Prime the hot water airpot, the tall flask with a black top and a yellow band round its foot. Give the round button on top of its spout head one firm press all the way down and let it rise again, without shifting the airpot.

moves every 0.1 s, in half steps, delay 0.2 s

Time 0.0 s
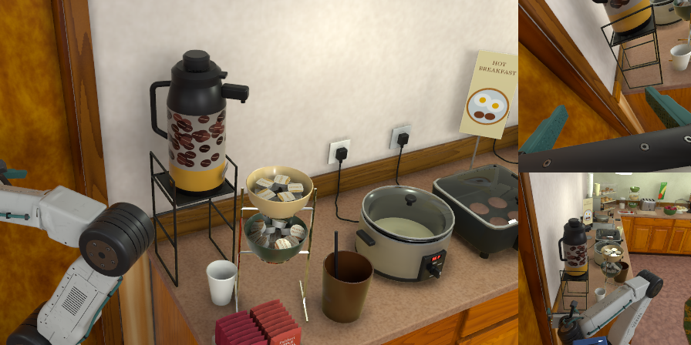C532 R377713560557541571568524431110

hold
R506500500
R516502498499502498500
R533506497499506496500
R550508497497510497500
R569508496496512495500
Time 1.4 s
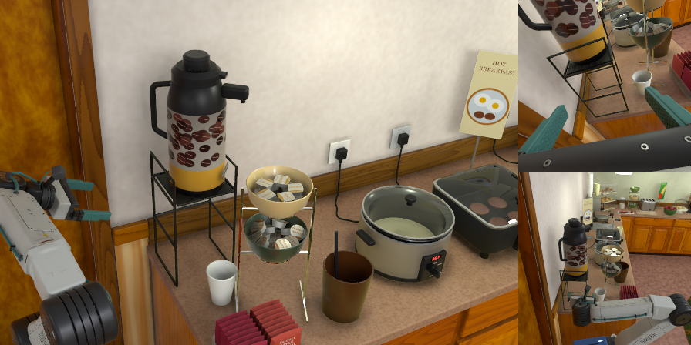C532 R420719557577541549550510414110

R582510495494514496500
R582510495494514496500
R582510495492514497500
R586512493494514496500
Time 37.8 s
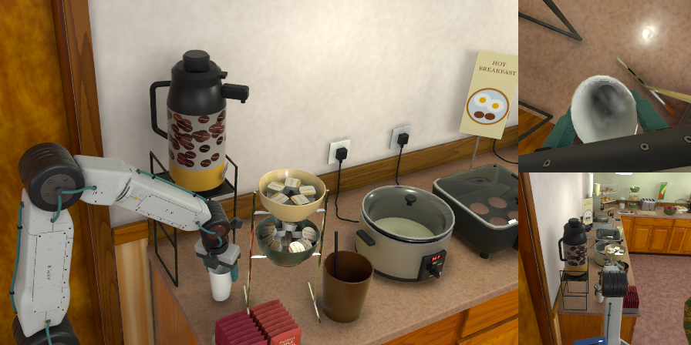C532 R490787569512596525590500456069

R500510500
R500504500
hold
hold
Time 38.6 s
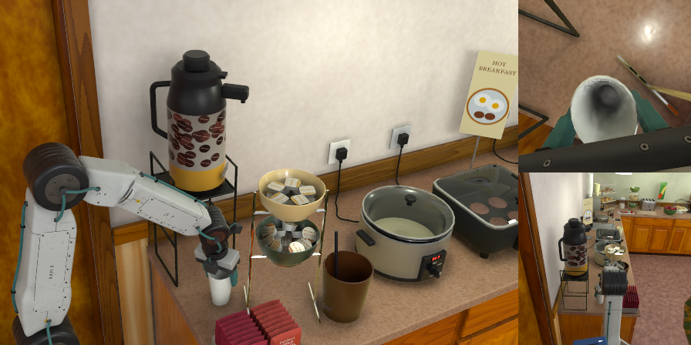C532 R490789569512596525590500456070

hold
hold
hold
hold
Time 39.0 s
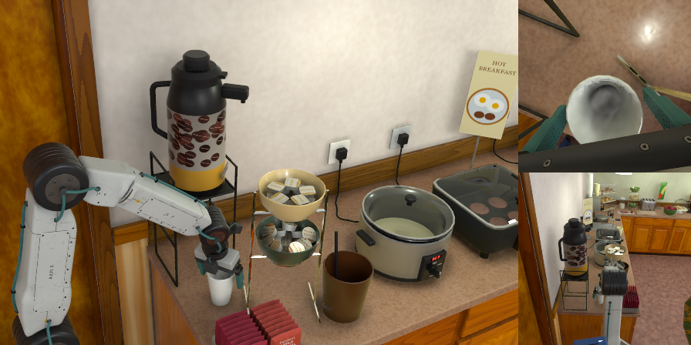C532 R490789569512596525590500456104

R497496499
R497486497
R493472494504502499500
R490460491507502495500
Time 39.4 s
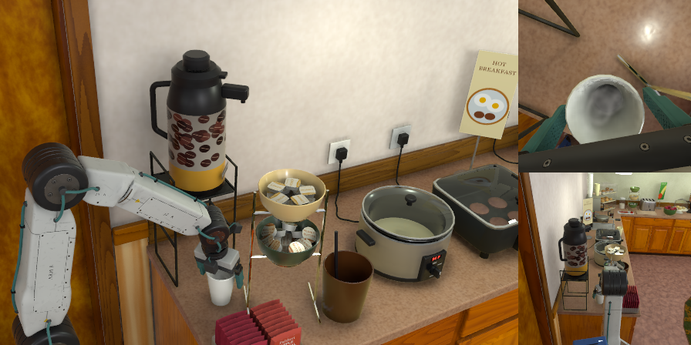C532 R490788569512596525590500456104

R486446486510502494500
R481434484518504491500
R479428485523506488500
R480434487525506488500
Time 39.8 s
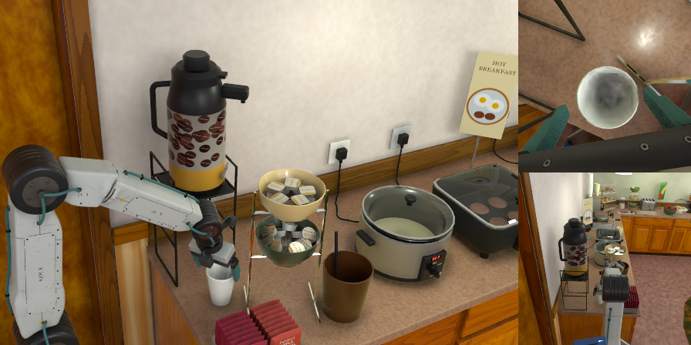C532 R487776566517593533589500454104

R485446489523504488506
R487458490518504491500
R491470493514504492500
R493480494510502494500
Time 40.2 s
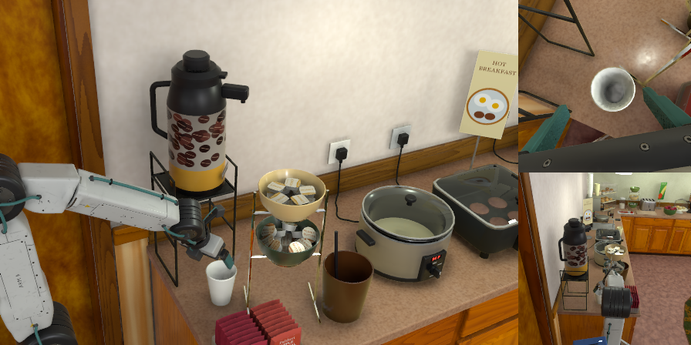C532 R483764564526584547587500451110

R497488497
R497494499502500499500
hold
R500500500
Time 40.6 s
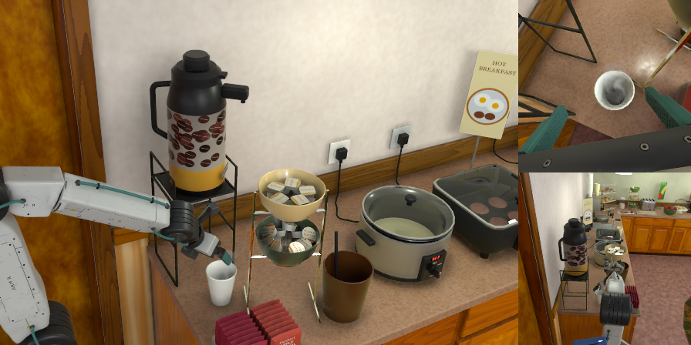C532 R482761563529581551587500450110

hold
hold
hold
hold
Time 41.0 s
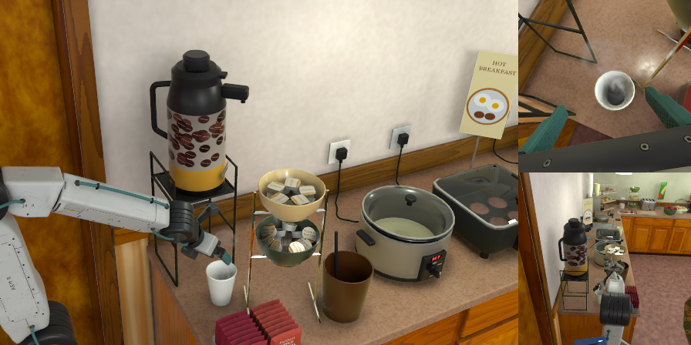C532 R482761563529581551587500450110

hold
hold
hold
hold
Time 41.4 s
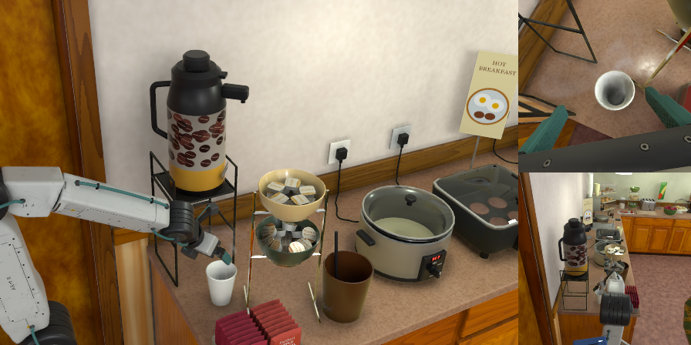C532 R482761563529581551587500450110

hold
hold
hold
hold
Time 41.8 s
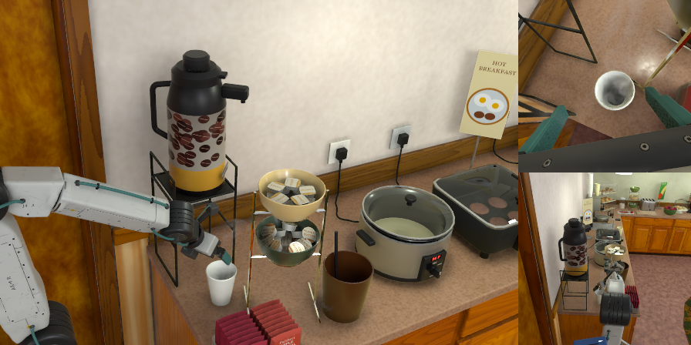C532 R482761563529581551587500450110

hold
hold
hold
hold
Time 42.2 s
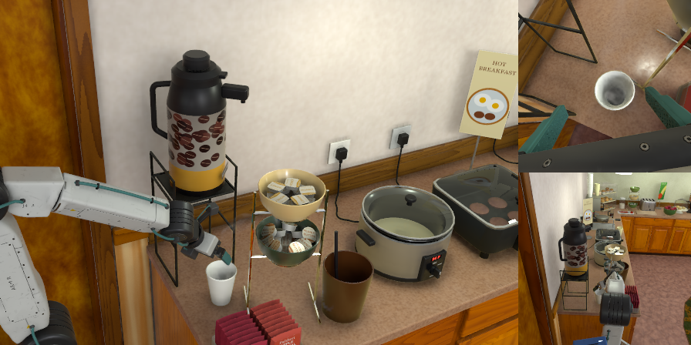C532 R482761563529581551587500450110

done
